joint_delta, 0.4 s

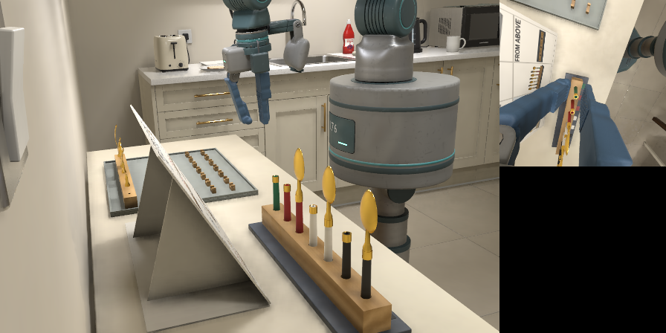R joints -28 32 109 0 45 -60, 465 235 232, -9 -4 -100, -100 4 9, 22. Torso joints 275. Base. Camera 787 1184 444, -28 -91 -30, -95 31 -4

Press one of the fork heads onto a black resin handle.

R596520485494505417500 B500500500
